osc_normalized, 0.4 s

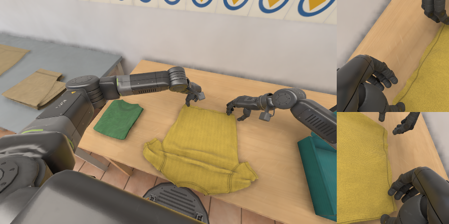R 531 -156 39, 0 0 -100, 47 88 1, 36, tips 15 22 124, 21 72 126, 4 72 125, -12 73 122, -28 75 109. L 538 57 58, 0 0 -100, -89 46 0, 35, tips 15 -22 124, 21 -72 126, 4 -72 125, -12 -72 121, -28 -74 109. Base. Head 18 51. Camera 88 24 566, 56 20 -80, 32 -95 -2

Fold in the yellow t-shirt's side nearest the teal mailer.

[-0.001, -0.010, -0.079, 0.000, 0.000, 0.000, 0.26, 0.000, 0.000, 0.000, 0.000, 0.000, 0.000, 0.000, 0.000, 0.000, 0.000, 0.000, 0.000, 0.000, 0.000, 0.000, 0.006, -0.110, -0.142, 0.001, -0.008, 0.283, 0.27, 0.000, 0.000, 0.000, 0.000, 0.000, 0.000, 0.000, 0.000, 0.000, 0.000, 0.000, 0.000, 0.000, 0.000, 0.000, 0.000, 0.000, 0.000, 0.000, 0.000]
